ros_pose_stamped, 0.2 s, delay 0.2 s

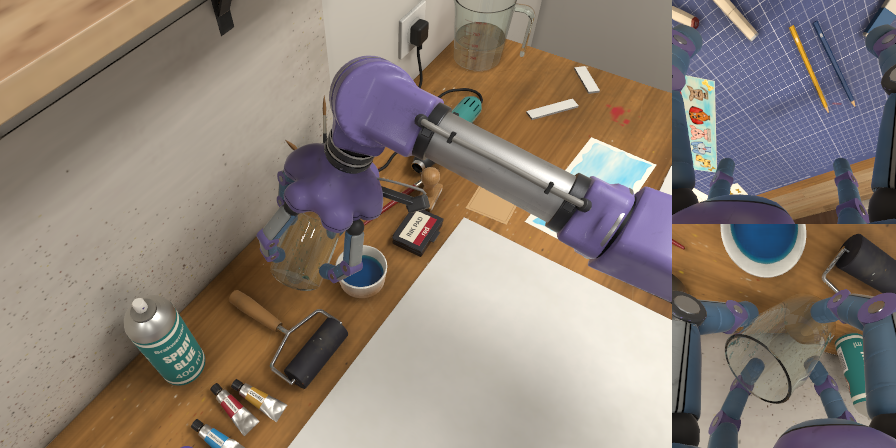R 780 -430 876, 34 14 -93, 49 82 30, 79, tips 0 -49 177, 50 0 178, 0 49 178, -49 0 177. L 736 258 892, 0 0 -100, 0 -100 0, 195, tips 0 110 179, 110 0 179, 0 -110 179, -110 0 179. Camera 528 -40 1508, 28 -54 -79, -93 -37 -8
right_pose: {position: {x: 0.7803, y: -0.4299, z: 0.8760}, orientation: {x: 0.280, y: 0.942, z: 0.118, w: 0.145}}
right_gripper: {position: 0.0787}
right_thumb: {thumb_x: 0.0000, thumb_y: -0.0489, thumb_z: 0.1774}
right_index: {index_x: 0.0501, index_y: -0.0001, index_z: 0.1778}
right_middle: {middle_x: 0.0000, middle_y: 0.0494, middle_z: 0.1778}
right_ring: {ring_x: -0.0485, ring_y: 0.0002, ring_z: 0.1773}
left_pose: {position: {x: 0.7363, y: 0.2582, z: 0.8922}, orientation: {x: -1.000, y: 0.000, z: 0.000, w: 0.000}}
left_gripper: {position: 0.1954}
left_thumb: {thumb_x: 0.0000, thumb_y: 0.1098, thumb_z: 0.1788}
left_index: {index_x: 0.1099, index_y: 0.0000, index_z: 0.1788}
left_middle: {middle_x: 0.0000, middle_y: -0.1099, middle_z: 0.1788}
left_ring: {ring_x: -0.1099, ring_y: 0.0000, ring_z: 0.1788}

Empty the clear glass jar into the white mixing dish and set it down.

right_pose: {position: {x: 0.7909, y: -0.4428, z: 0.8779}, orientation: {x: 0.106, y: 0.976, z: 0.043, w: 0.185}}
right_gripper: {position: 0.0640}
right_thumb: {thumb_x: 0.0000, thumb_y: -0.0310, thumb_z: 0.1706}
right_index: {index_x: 0.0192, index_y: 0.0038, index_z: 0.1649}
right_middle: {middle_x: 0.0058, middle_y: 0.0204, middle_z: 0.1657}
right_ring: {ring_x: -0.0245, ring_y: -0.0018, ring_z: 0.1692}
